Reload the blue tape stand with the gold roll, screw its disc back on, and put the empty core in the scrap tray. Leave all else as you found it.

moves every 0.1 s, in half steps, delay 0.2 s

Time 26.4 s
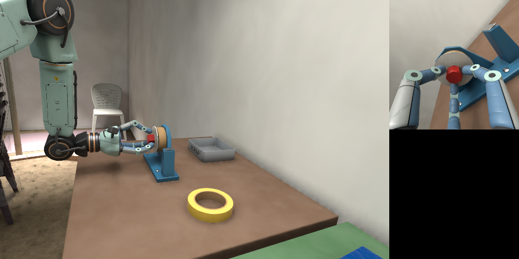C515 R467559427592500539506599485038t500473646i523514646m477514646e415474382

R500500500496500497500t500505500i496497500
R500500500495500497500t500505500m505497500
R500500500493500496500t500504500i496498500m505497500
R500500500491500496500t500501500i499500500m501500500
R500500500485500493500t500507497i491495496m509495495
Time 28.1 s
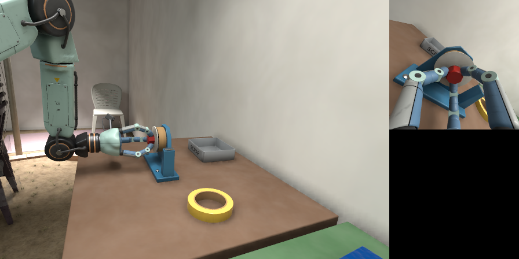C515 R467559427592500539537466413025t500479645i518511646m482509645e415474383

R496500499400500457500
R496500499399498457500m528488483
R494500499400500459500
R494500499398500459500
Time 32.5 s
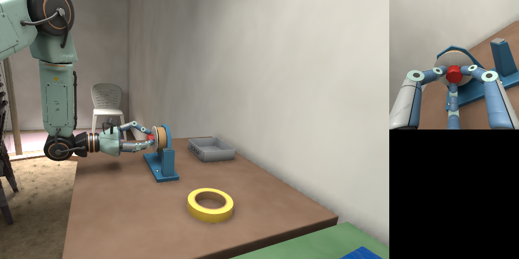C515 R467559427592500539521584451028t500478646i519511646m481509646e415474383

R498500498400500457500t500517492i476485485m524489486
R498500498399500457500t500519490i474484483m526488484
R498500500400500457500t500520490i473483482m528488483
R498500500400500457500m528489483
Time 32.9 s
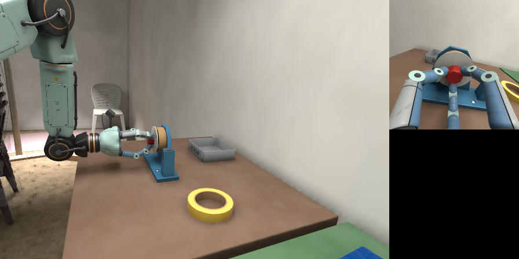C515 R467559427592500539539517409026t500479645i518511646m481508645e415474383

R498500500399500457500
R498500500398500459500
R498498500398500459500
R496498499399500457500
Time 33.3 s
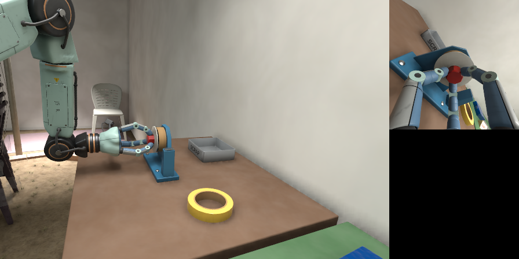C515 R467559427592500539531440427025t500480645i518512646m481508645e415474383

R496500499399500457500
R498500500400500457500
R498500500399500457500
R498500500406500461500i473482482m528490483
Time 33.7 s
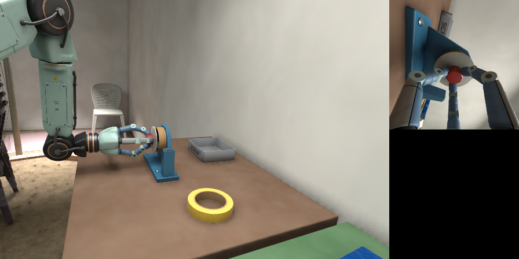C515 R466559427592500539503400492025t500480645i518512646m481508645e415474383

R498500500442500476500
R500500500479500492500
Rt500517492i476484484m525491486
Rt500513494i480487488m520494490
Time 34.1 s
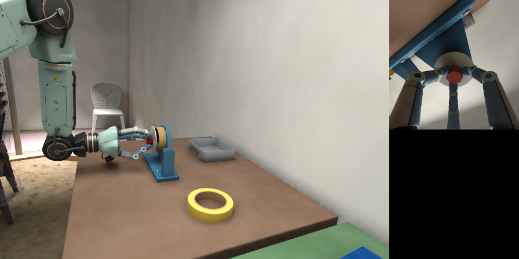C515 R466559426592500539481412544025t500480645i518511646m482509645e415474383

R498500500
R494500499
R490500498502498502500
R487500495501496506500
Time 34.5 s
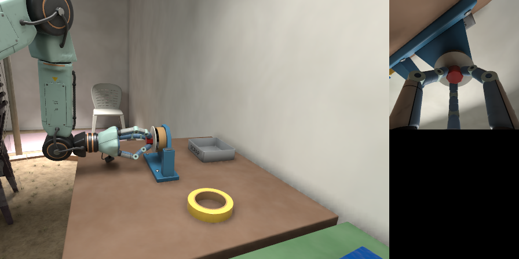C515 R466559426592500539481413545026t500479645i519511646m482509645e415474383

R484498491502494513500t500516493i476486486m522492488
R482498488504492519500t500514494i478487487m520493490
R485498485507490526500t500513494i478488488m519494491
R487498481508490532500
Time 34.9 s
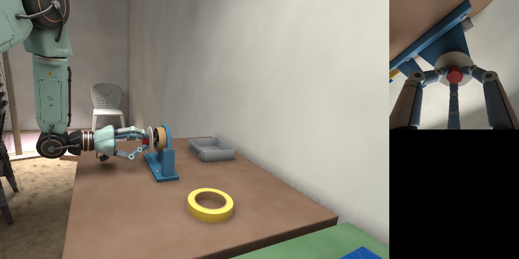C515 R463559425591506542486411543026t500479645i519511646m482509645e413471381

R490500480507490534500
R490500478509492536500
R493500476509494538500
R495500474509496538500t500514493i477487486m520493489
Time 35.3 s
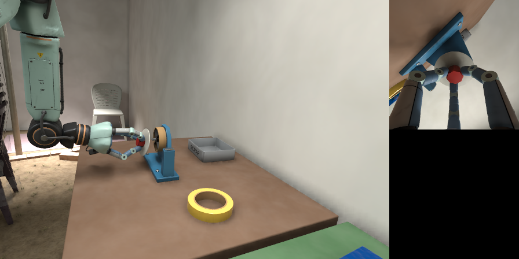C515 R460559421583524550505407537026t500479645i519511646m482510645e413460372

R497500475509498536500t500513494i478488488m519493491
R499500473507500536500
R500502471507500538500
R500502471507502538500
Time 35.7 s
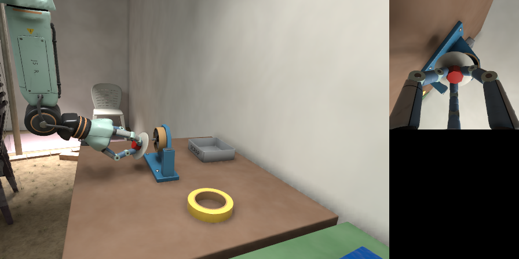C515 R458560416573543554530410531026t500479645i519511646m482510645e414450359

R502502472505504538500
R502502472503506537500
R502502470503508537500
R504504470500508539500
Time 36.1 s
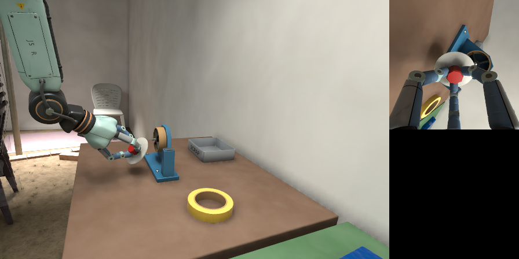C515 R458561409559559555555421526026t500480645i519511646m482510646e415443345

R504506470496510538500
R504506468493510535500
R504506470491510535500
R506508471487512534500
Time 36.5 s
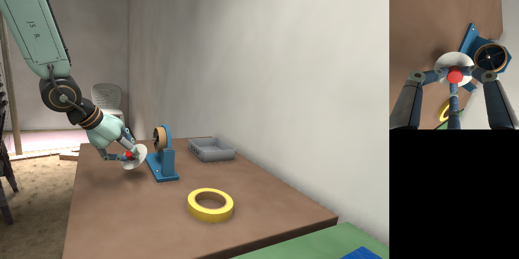C515 R458562403544575550577440522026t500480645i519511646m482510646e413439335

R506510471485512534500
R508510471481512531500i477488487
R508512471480512531500
R508516471474512527500
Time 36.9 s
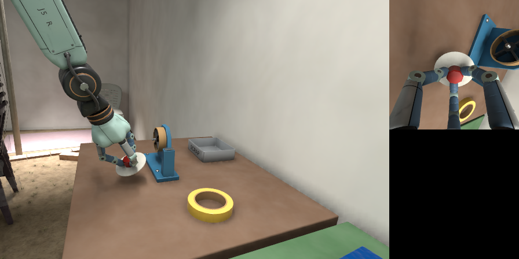C515 R459564396527588540591464519026t500480645i519511646m482510646e413437331

R509518475472512525500m519494490
R508520479471510521500t500514493i476487486m521493489
R506522483472508519500t500513494i478488487m519494490
R504524489474506515500
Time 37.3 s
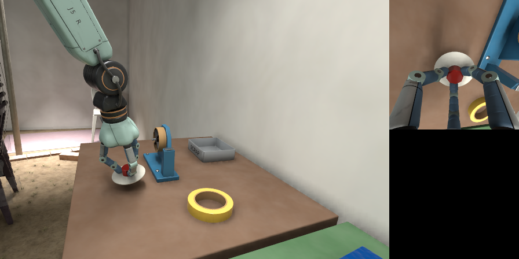C515 R460568389510597520598486515026t500480645i519512646m482510646e417439333

R503528495480504510500i477488487
R503528496486502507500
R500526498491502504500
R500518500
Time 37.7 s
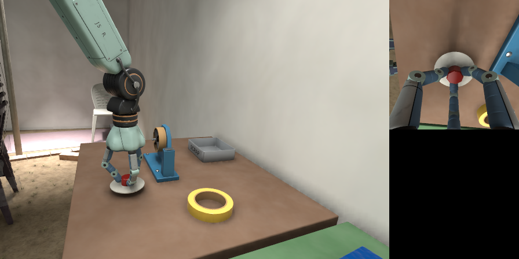C515 R461574387501600502599499513026t500480645i519512646m482510645e423444340

R500510502
R500504500
Rt500515493i475487485m522492489
Rt500517492i473485483m525491487
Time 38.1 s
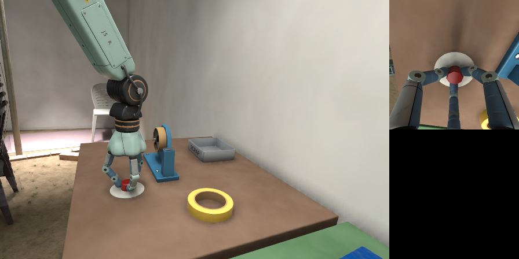C515 R461577386500600500599500512026t500480645i518512646m482510645e426447343

Rt500519490i470484480m527489484
Rt500515493i477487486m521491489
R500502500t500505498i491495496m508497497
R500500500t500499500i501500500m499501500
R500494500t500497500i502502500m497502500
R500488502502500498500t500495500i504502500m496503500
R498478502507504497500t500481501i515508500m484510500
R498470502511506496500t500471501i525514500m475515501
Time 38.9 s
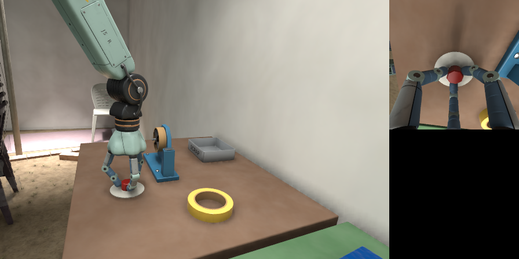C515 R461576386500600500599500512031t500477645i521513646m480511646e425447343

R499468504518510493500t500470501i526514500m473516501
R496472507522514490500m482511500
R495476513525516487500
R494480517529518486500t500497500
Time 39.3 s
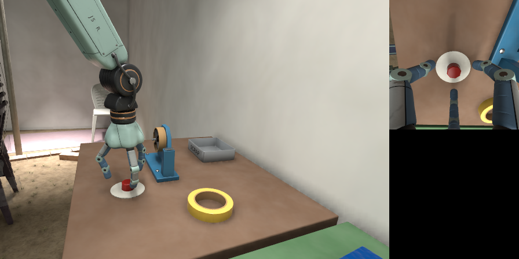C515 R461570388504599511600495505088t500447647i544526647m455526647e421443338

R494484521529518486500
R495488524529518486500
R494488529530518484500
R494490529530518482500
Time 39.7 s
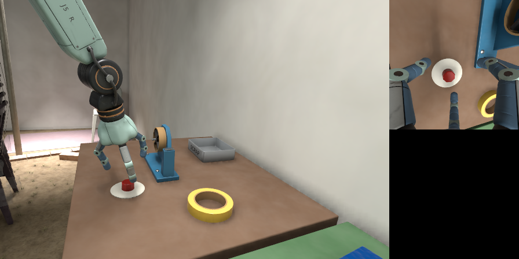C515 R460566392518594530598485490099t500442647i550529646m450529646e415438332

R493490533528518481500
R495490536528518481500
R496492538527516479500
R496494540527516479500
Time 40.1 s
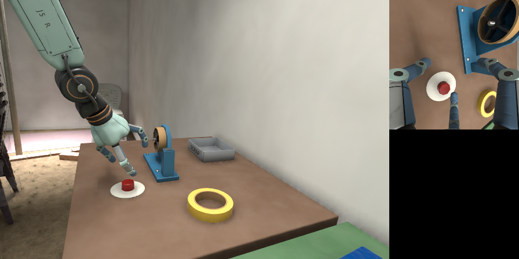C515 R460563399535582545593476472099t500442647i550529646m450529646e413438331

R496494540525516477500
R498494540524516474500
R500496539520516471500
R502496539518516471500
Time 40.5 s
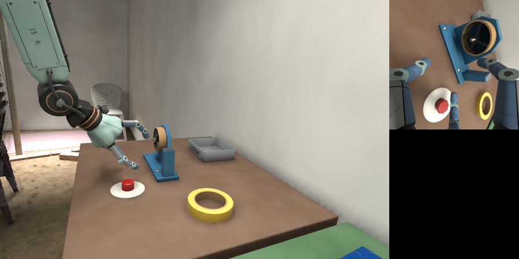C515 R459561408554565554583468455100t500442647i550529646m450529646e414440338

R504496540519516469500
R505498538519516469500
R505500534517516469500
R508500532515516466500
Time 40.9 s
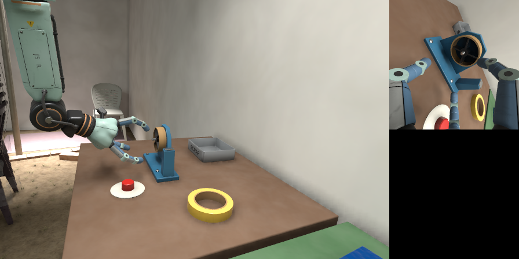C515 R460560417572543554569458441100t500442647i550529646m450529646e415448354

R511500529515516468500
R511500527515516468500
R510500520512516472500
R509502514511514478500
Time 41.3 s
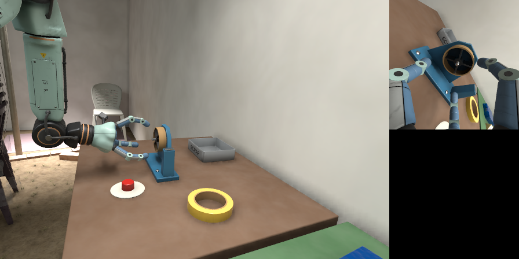C515 R463559423586518547550452428100t500442647i550529646m450529646e415461371

R507502507507510483500
R505502505504506489500
hold
hold
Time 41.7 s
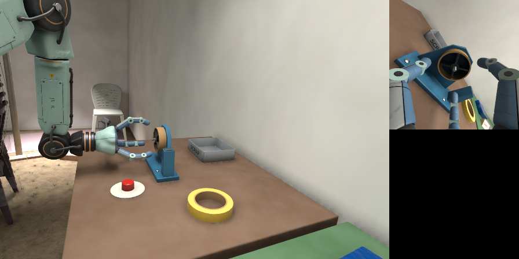C515 R464559426592502540535450421100t500442647i550529646m450529646e414472382

R500500500500500498500
hold
hold
hold
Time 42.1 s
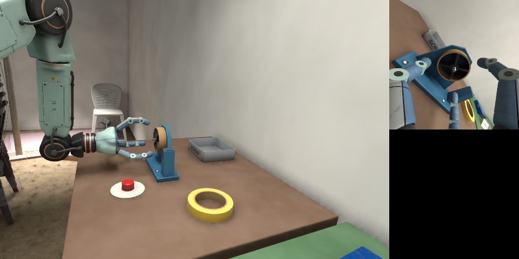C515 R465559426592500539534450420100t500442647i550529646m450529646e414474383

R507500504t500507500i495497500m505497500
R517500506
R525500509i495497500
R529500510502500502500t500501500i495497500m505497500
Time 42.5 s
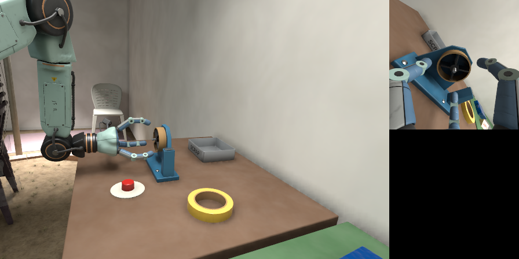C515 R466559426592500539534450421094t500445647i548528646m452528646e414474383

R528500512i495497500m505497500
R529500510500500500500t500503500i495497500
R521500506t500504500i496497500m504497500
R511500504t500505500i496497500m504497500
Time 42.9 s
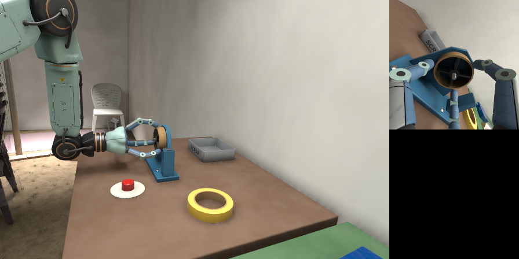C515 R472559429592500539534451420084t500448647i542524646m458525646e418474382

Rt500499500i500500501m504498500
Rt500502500i497498500
Rt500507499i491495499m509495499
Rt500513498i484491497m514492497
Rt500514498i483490497m516491497
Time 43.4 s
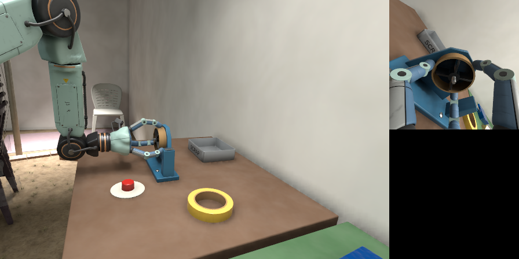C515 R474559429592500539534450420078t500451647i540523647m461523646e419475381

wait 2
R496500499
R489500496
R481498492500500502500
R478492489501498506500
R478480489502494513500
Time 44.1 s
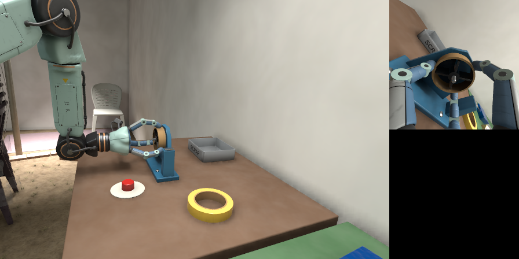C515 R473559429592500539534450420076t500452646i540523647m461522646e419474381

R480470490504490519500
R486456489507486524500
R496448489508486530500i487489496m518493496
R511446488508486532500
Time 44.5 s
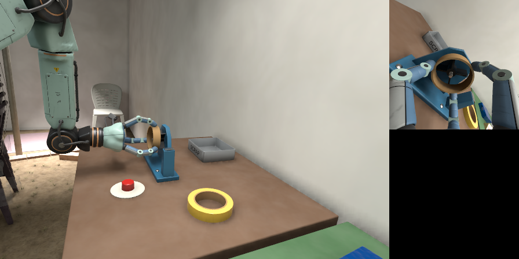C515 R468556427590508543542455421076t500452647i538523647m460521647e416466376

R521446486507486534500
R536440485509488535500i487492497m518493496
R550450484507490534500t500513498i484492497m515492497
R568464487501492535500
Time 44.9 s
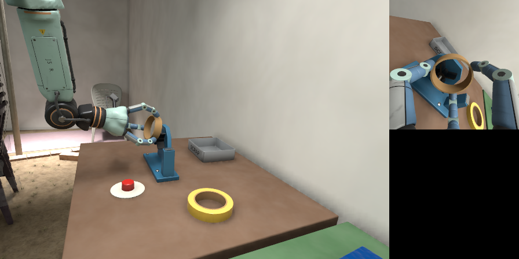C515 R470545425581526553559472425076t500451647i538521646m460521646e415449356

R576476487493492533500
R583488484487492532500
R585500484483494533500i483491496m515490497
R582510486480496531500
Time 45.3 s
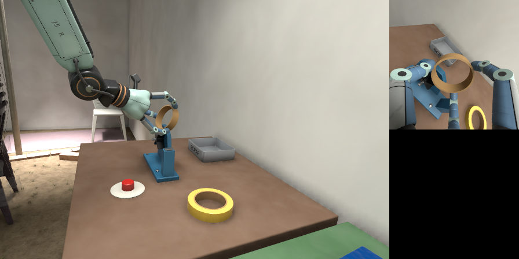C515 R483537422568544559569489428076t500452646i539522646m461522646e415440337

R578518487476496528500
R569526490474494527500
R561532490472496525500
R549534488473498521500
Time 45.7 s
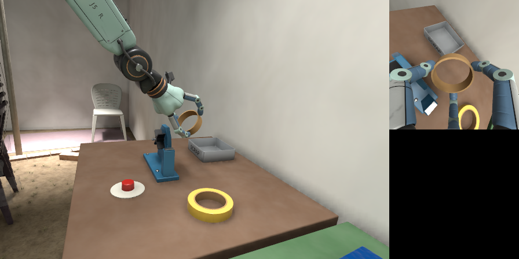C515 R501539418553567552573495432076t500452646i538523646m460521646e421442336

R536530491478498518500
R524522495483498513500
R513516496489498506500
R504508499495500503500
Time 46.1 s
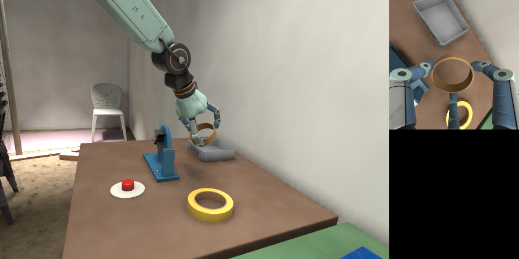C515 R512547416538583540576496435076t500452646i538523646m460521646e431449342

hold
hold
hold
hold
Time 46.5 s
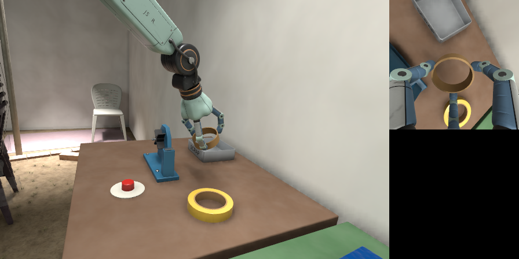C515 R514549415535587535577495436076t500452646i538523646m460521646e433451344

hold
R498500502
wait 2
Ri484492497
hold
B501501500
B503506500
B507512500
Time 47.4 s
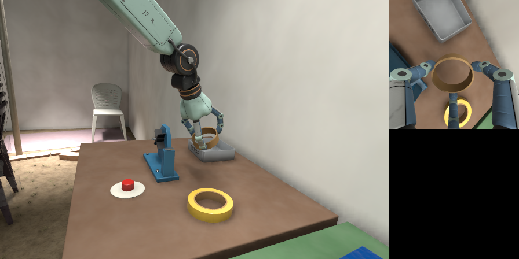C515 R513549415535587535577495436076t500452646i538523646m460521646e433451344

B511518500
B515523500
B518528500
B520532500
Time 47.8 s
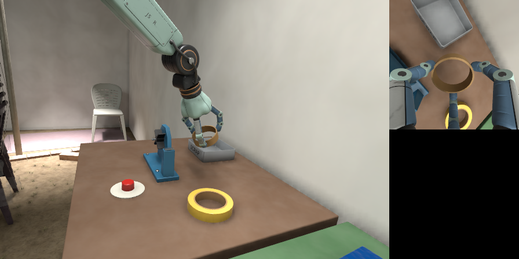C515 R514549422535587536577495436076t500452646i538523646m460521646e433451349

B520534500
B521534500
R500500500 B521533500
B520532500
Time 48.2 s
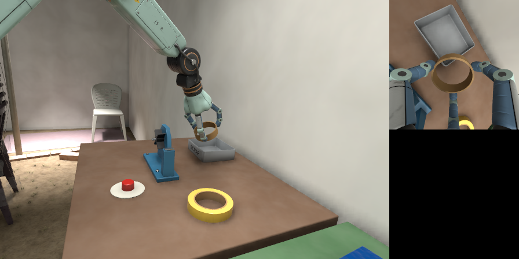C515 R515549439535587535577495436076t500452646i538523646m460521646e435451365

B519530500
B517527500
B513522500
B510516500
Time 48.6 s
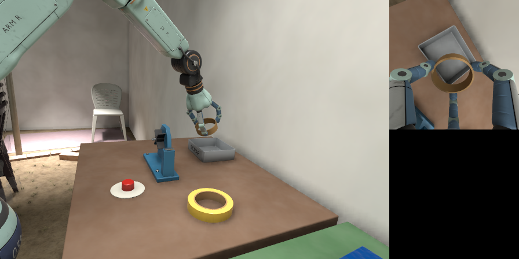C515 R517549456535587535577495436076t500452646i538523646m460521646e436451382

B506510500
hold
hold
hold
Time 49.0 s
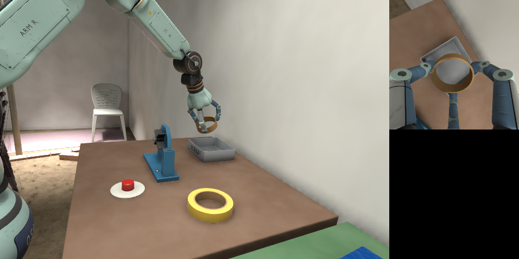C515 R517549463535587535577495436076t500452646i538523646m460521646e437451391

hold
hold
hold
hold
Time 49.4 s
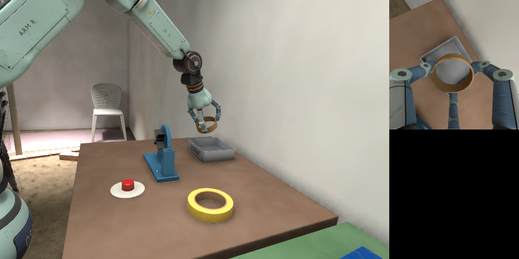C515 R517549462535587535577495436076t500452646i538523646m460521646e437451391

R502504500497500504500
R505508503493500507500
R509516506489498512500
R511520506484498517500
R515526507479498522500
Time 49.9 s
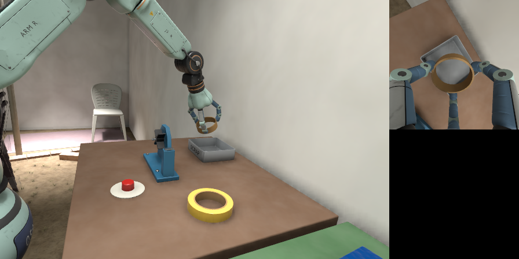C515 R518550463533588533577495436076t500452646i538523646m460521646e438453392

R516532509475498523500
R516536509474498525500
R513536507475498523500
R510542502478498520500
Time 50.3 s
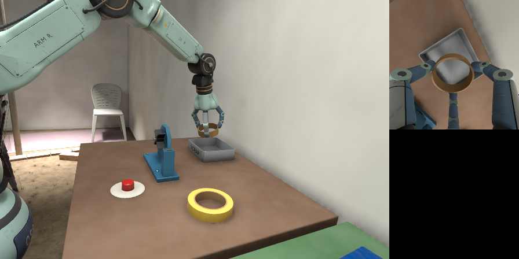C515 R520556464518596519578498438076t500452646i538523646m460521646e446463399

R505550503483500515500
R504554503488500510500
R502552500493500505500
R500544498
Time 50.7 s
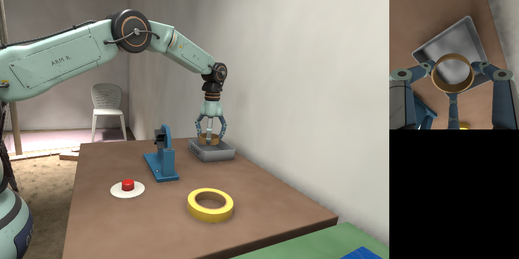C515 R522565464503600503579500439076t500452646i538523646m460521646e455481408

R498534498
R500520500
R500510500
hold
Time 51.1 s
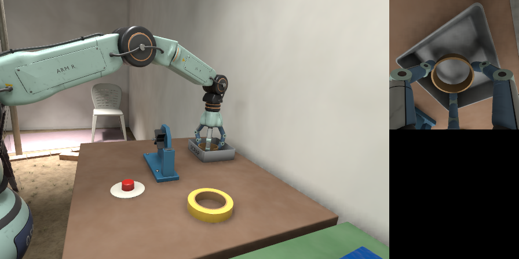C515 R522575464500600500579500439076t500452646i538523646m460521646e457488410

hold
hold
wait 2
R502500498500500502500
hold
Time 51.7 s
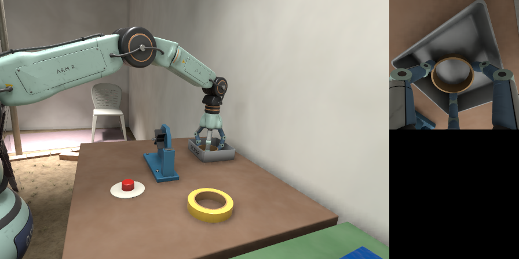C515 R522576464500600500579500439076t500452646i538523646m460521646e458488410

R500500500
hold
hold
R500502500
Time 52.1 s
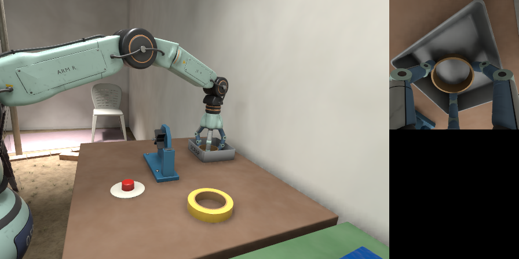C515 R522576464500600500579500439076t500452646i538523646m460521646e458489410

R500504500
R500506500
R500508500
R500500500
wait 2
